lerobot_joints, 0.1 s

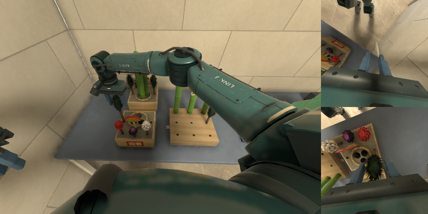R joints 90 -1 -100 48 -83 83 -103, 570 8 234, 0 0 -100, 46 89 0, 56. L joints 100 71 -85 133 -77 98 -118, 320 260 345, 0 -1 -100, 1 100 -1, 24. Torso joints 488. Base. Head -22 46. Camera 104 -30 637, 64 -26 -72, -38 -93 0
{"right_j1.pos": 90.0, "right_j2.pos": -1.1, "right_j3.pos": -100.2, "right_j4.pos": 48.3, "right_j5.pos": -83.2, "right_j6.pos": 82.5, "right_j7.pos": -103.4, "right_grip.pos": 50, "left_j1.pos": 99.9, "left_j2.pos": 70.9, "left_j3.pos": -84.9, "left_j4.pos": 132.8, "left_j5.pos": -77.4, "left_j6.pos": 98.1, "left_j7.pos": -117.5, "left_grip.pos": 22, "t1.pos": 487.6, "forward.pos": 0.0, "left.pos": 0.0, "turn_left.pos": 0.0, "pan.pos": -22.0, "tilt.pos": 45.9}

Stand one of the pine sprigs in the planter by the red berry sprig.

{"right_j1.pos": 88.1, "right_j2.pos": -1.6, "right_j3.pos": -100.9, "right_j4.pos": 47.3, "right_j5.pos": -84.0, "right_j6.pos": 80.8, "right_j7.pos": -103.7, "right_grip.pos": 49, "left_j1.pos": 99.9, "left_j2.pos": 70.9, "left_j3.pos": -84.9, "left_j4.pos": 132.8, "left_j5.pos": -77.4, "left_j6.pos": 98.1, "left_j7.pos": -117.5, "left_grip.pos": 22, "t1.pos": 487.6, "forward.pos": 0.0, "left.pos": 0.1, "turn_left.pos": 0.0, "pan.pos": -22.0, "tilt.pos": 45.9}
